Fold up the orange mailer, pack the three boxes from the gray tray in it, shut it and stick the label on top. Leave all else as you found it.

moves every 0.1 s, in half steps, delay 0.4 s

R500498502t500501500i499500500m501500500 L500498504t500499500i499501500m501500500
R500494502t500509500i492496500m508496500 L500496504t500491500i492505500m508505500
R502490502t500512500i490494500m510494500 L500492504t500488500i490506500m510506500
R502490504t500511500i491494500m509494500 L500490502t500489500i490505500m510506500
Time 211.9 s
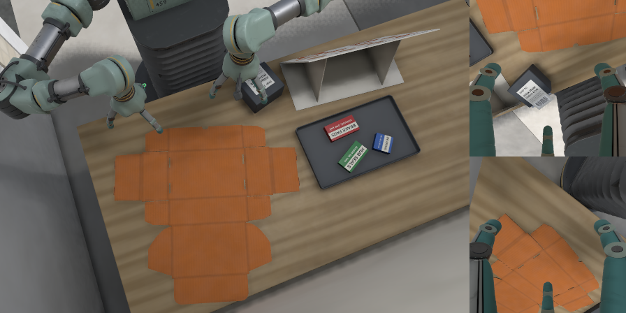C575 R437749347500600500591500541142t500418647i571541647m429541647e370710344 L511731362500600500409500459142t500582647i571459647m429459647e562679409

R502492504t500508499i491495499m509495499 Lt500492500i491505500m509505500
Rt500506500i491495500m509495500 Lt500494500i490505500m510506500
Rt500505500i491495500m509495500 Lt500495500i490506500m510506500
Rt500506500i490494500m510494500 Lt500495500i491506500m510505500
Rt500507500i496498500m504498500 Lt500493500i496502500m504502500
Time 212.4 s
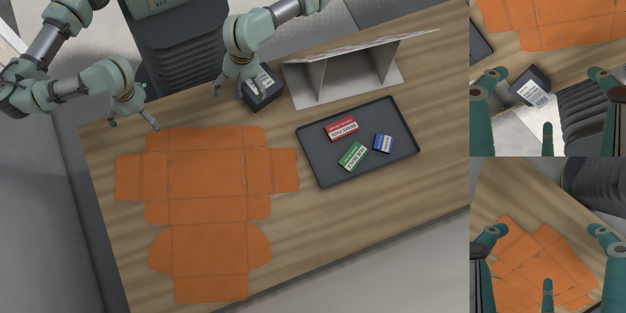C575 R437749347500600500591500541119t500432647i559534647m441534647e370709344 L510730362500600500409500459120t500568647i559466647m441466647e562678410

Rt500508500i496498500m504498500 Lt500492500i496502500m504502500
Rt500508500i498498500m502498500 Lt500492500
R502496504t500504500i488493499m512493499 L502496506t500499500i493504500m507504500
R502494504t500499500i498499500m502499500 Lt500488499i478513496m522513496
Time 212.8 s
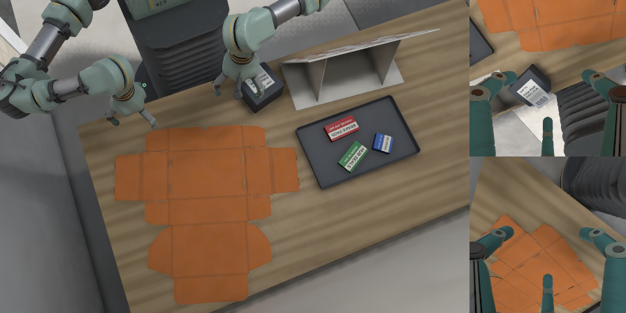C575 R437748347500600500591500541100t500438647i548528647m452528647e370709344 L510730362500600500409500459100t500562647i549472647m452472647e562678410

Rt500498500i499500500m501500500 Lt500498500i500500499m499500500
Rt500502500i504503500m496503500 Li506497500m494497500
hold
R500498504i502501500m498501500
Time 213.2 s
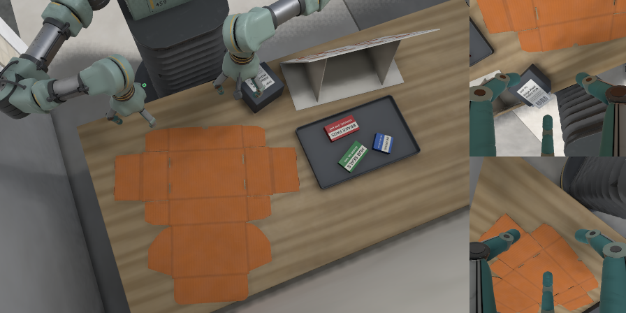C575 R437748347500600500591500541083t500446647i541524646m459524646e370709343 L511730363500600500409500459080t500553647i540477646m461477646e562678410

hold
B500499500
B500492499
B499480498
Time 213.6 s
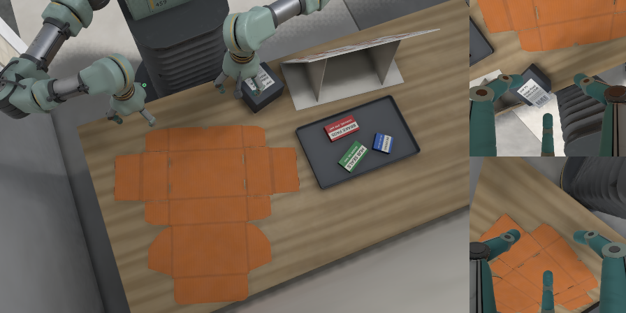C575 R437748347500600500591500541088t500447647i545526647m455526647e370709343 L511730363500600500409500459087t500552647i545474646m456474646e562678410

B498467496
B498456494
B497447493
B497442493
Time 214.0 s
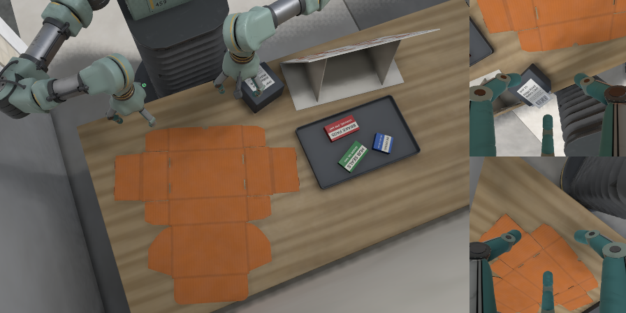C575 R436748347500600500591500541088t500448647i545526647m455526647e366709342 L510730362500600500409500459088t500552647i545474646m455474646e559678408

B497441493
B497444493
B497450494
B498458495
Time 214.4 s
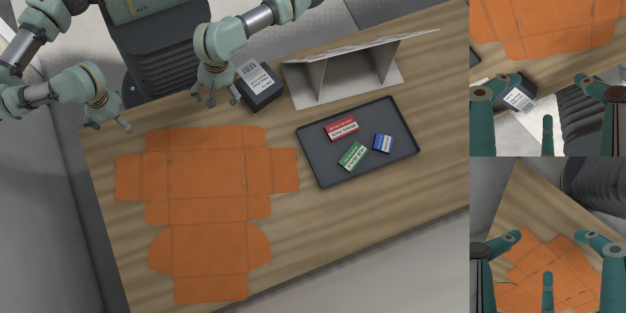C575 R414748339500600500592500539088t500448647i545526647m455526647e343709336 L488730354500600500408500461088t500552647i545474646m455474646e537678398

B499469496
B499482498
hold
hold
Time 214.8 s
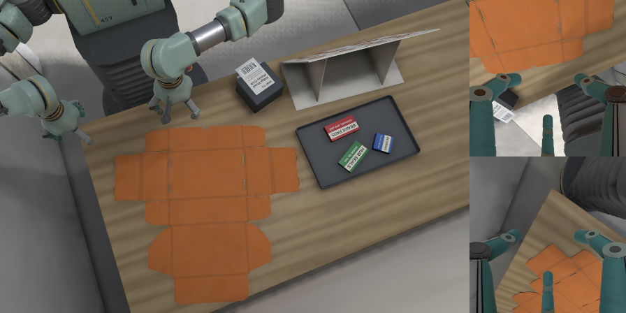C575 R390748332500600500593499537088t500448647i545526647m455526647e322709330 L464730345500600500407500463088t500552647i545474646m455474646e517678389

hold
hold
L492496500
hold
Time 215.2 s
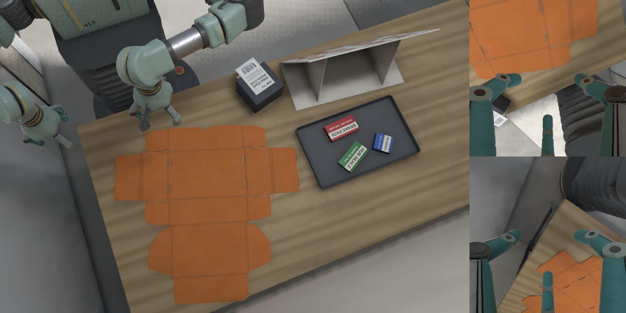C575 R383748330500600500593500537088t500448647i545526647m455526647e317709329 L458730342500600500407500463088t500552647i545474646m455474646e512678388

hold
hold
hold
hold
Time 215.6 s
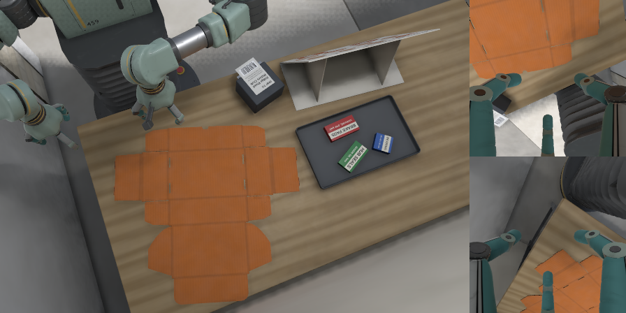C575 R384748330500600500593500537088t500448647i545526647m455526647e316709329 L458730342500600500407500463088t500552647i545474646m455474646e512678387

hold
hold
R500494502 L500494502
R502484502e502488498 L502484504e500490498
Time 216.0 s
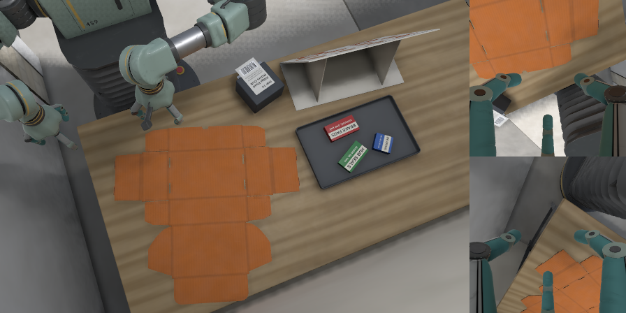C575 R384748330500600500593500537088t500448647i545526647m455526647e317709329 L458730343500600500407500463088t500552647i545474646m455474646e512678387

R502468504e502472498 L502468504e500474498
R502450504e502454498 L502450504e500456498
R500436504e502442498 L500438504e498442500
R500430504e504438498 L500432504e496438500
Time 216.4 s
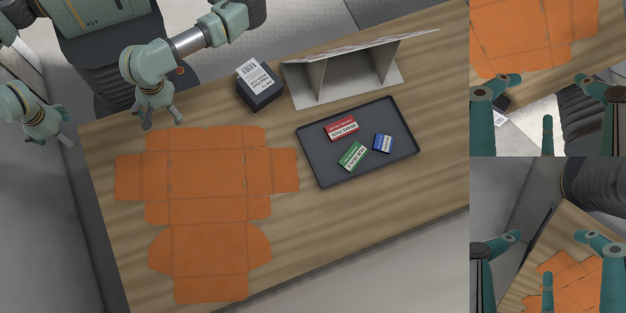C575 R384748330500600500593500537088t500448647i545526647m455526647e317708329 L458729342500600500407500463088t500552647i545474646m455474646e512678387

R500434502e504440498 L500436502e496442500
R502442502e504446498 L502442502e498448498
R502444502e502448498 L502444502e498448498
R502444502e502448498 L502444502e498448498
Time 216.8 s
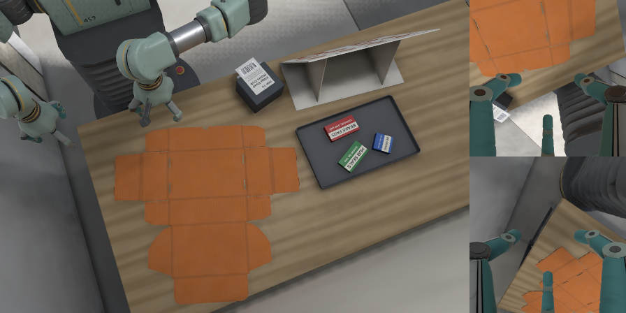C575 R384740330500600500593500537088t500448647i545526647m455526647e317700329 L458721343500600500407500463088t500552647i545474646m455474646e512669388

R500446504e502450500 L500446504e500450498
R500448504e502450500 L500448504e500450496
R500454504e500452500 L500454504e502454494
R500466502e500464500 L502466502e502466494
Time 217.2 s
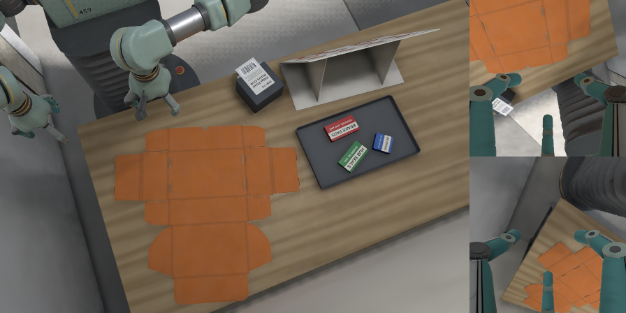C575 R384730330500600500593500537088t500448647i545526647m455526647e317691329 L458712342500600500407500463088t500552647i545474646m455474646e512660388

hold
hold
hold
hold
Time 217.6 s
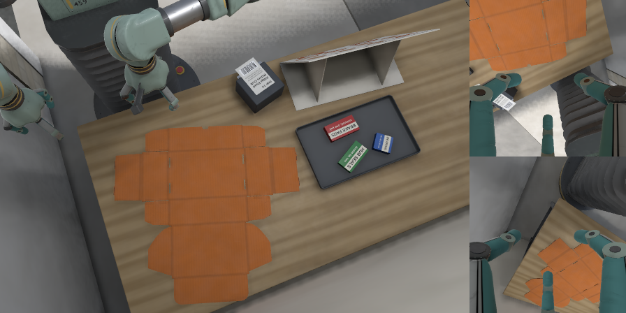C575 R384722330500600500593500537088t500448647i545526647m455526647e317683329 L458704343500600500407500463088t500552647i545474646m455474646e512652387

R502494504
hold
hold
L498498502500500504500
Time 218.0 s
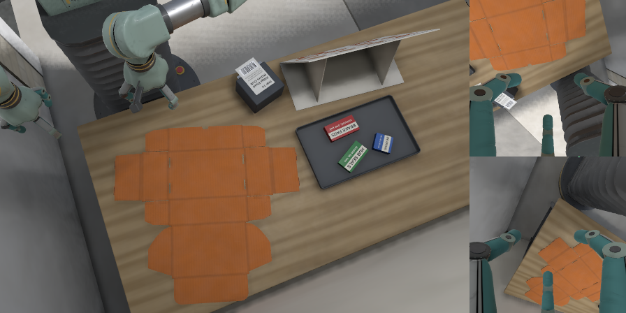C575 R384722330500600500593500537088t500448647i545526647m455526647e316682329 L458703342500600500407500463088t500552647i545474646m455474646e512651387

L494502494502498510500
L486508484504496524500e506524494
L478514470506494538500e512540492
L472518454506490552500e518554492
L471518436503482566500e524574490
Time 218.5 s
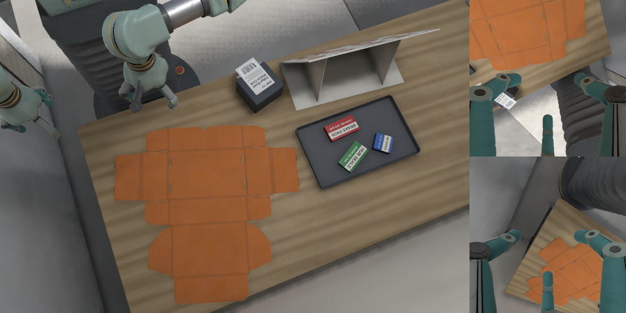C575 R384721330500600500593500537088t500448647i545526647m455526647e317682329 L458703342499600500407499463088t500552647i545474646m455474646e512652387

L473514416501474578500e526584492
L485510396499464588500e528596494
L505508376497452594500e528608498
L537508356493438596500e528614502
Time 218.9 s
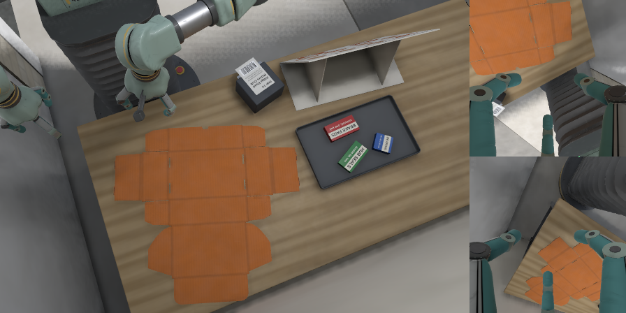C575 R384721330500600500593500537088t500448647i545526647m455526647e317682329 L454705337478597503411481459088t500553647i545474646m455474646e515659386

L577514343491426594500
L621524339491414588500e524616514
L663542345491406580500e522612522
L697560362493402570500e518602526
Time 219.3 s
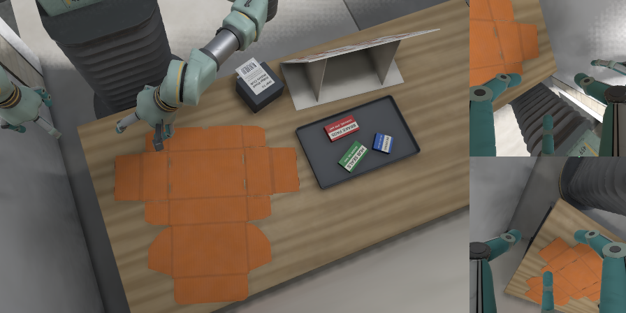C575 R384721330500600500593500537088t500448647i545526647m455526647e317682329 L450707319435576494439444444088t500553647i545474646m455474646e519675386

L719578386498400558500e514598528
L725592418502406546500e510588528
L714596448504414536500e508574528
L688590474504426528500
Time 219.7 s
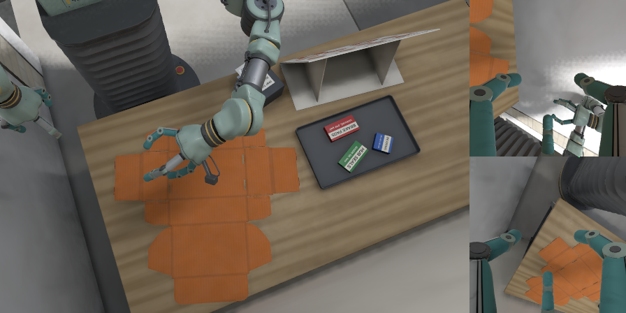C575 R384721330500600500593500537088t500448647i545526647m455526647e316682329 L468710292419538456501426433088t500553647i545474646m455474646e523693389

L650574491504442520500
L602552501504460512500
L556528502502478506500
hold
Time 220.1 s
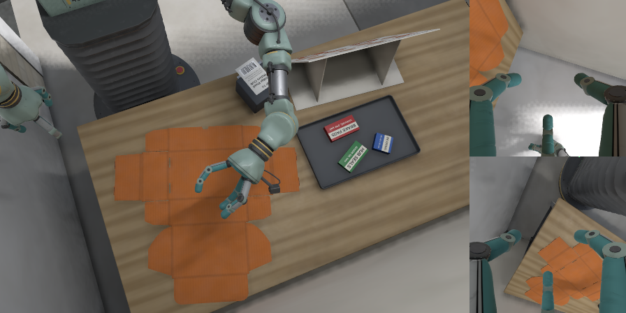C575 R384721330500600500593500537088t500448647i545526647m455526647e317682329 L504724277443520420552433446088t500553647i545474646m455474646e526705394

hold
L498496504500498500500
hold
L498496504
